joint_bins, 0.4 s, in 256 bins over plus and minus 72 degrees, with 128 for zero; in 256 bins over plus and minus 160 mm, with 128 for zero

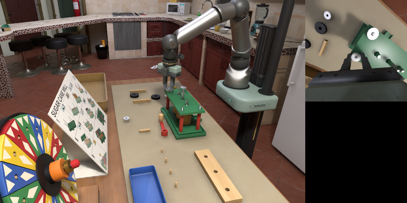R joints -49 34 -40 93 23 62 145, 546 186 154, 0 0 -100, -60 80 0, 29. Torso joints 506. Base. Camera 854 1173 592, -20 -87 -45, -98 22 1

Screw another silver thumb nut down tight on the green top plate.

125 130 123 128 131 129 149 54 128 128 128 128
